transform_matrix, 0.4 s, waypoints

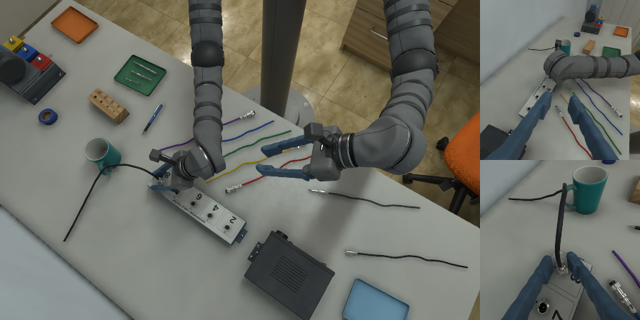R 686 -288 63, 13 -70 -70, -98 -19 0, 25. L 652 30 292, 2 -80 -60, -99 8 -14, 30. Camera 869 40 897, -32 -11 -94, -18 98 -5
right matrix: 0.132 -0.983 0.130 0.686 -0.692 -0.185 -0.697 -0.288 0.709 0.002 -0.705 0.063; gripper: 0.025
left matrix: -0.159 -0.987 0.016 0.652 -0.592 0.082 -0.802 0.030 0.790 -0.137 -0.597 0.292; gripper: 0.030

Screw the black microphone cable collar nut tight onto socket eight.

right matrix: 0.570 -0.592 0.570 0.688 -0.420 -0.806 -0.417 -0.286 0.706 -0.002 -0.708 0.063; gripper: 0.027
left matrix: -0.159 -0.987 0.016 0.652 -0.592 0.082 -0.802 0.030 0.791 -0.137 -0.597 0.292
